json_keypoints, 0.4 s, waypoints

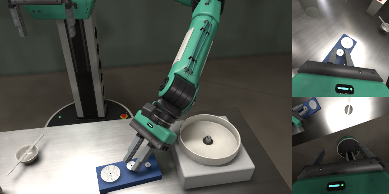R 569 106 314, 0 0 -100, 0 -100 0, 110. L 765 312 51, 45 -54 -71, -76 -65 1, 24. Camera 1177 342 589, -78 1 -62, 1 100 0
{"right": {"points": [568.6, 106.2, 434.2, 568.6, 170.9, 314.0, 568.4, 40.9, 314.3]}, "left": {"points": [710.0, 376.6, 136.1, 747.9, 297.6, 51.3, 781.1, 326.0, 50.9]}}

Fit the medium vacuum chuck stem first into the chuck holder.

{"right": {"points": [568.5, 105.8, 434.1, 568.6, 170.7, 314.0, 568.4, 40.7, 314.1]}, "left": {"points": [707.0, 380.8, 129.9, 757.3, 306.2, 49.9, 772.5, 319.3, 49.7]}}
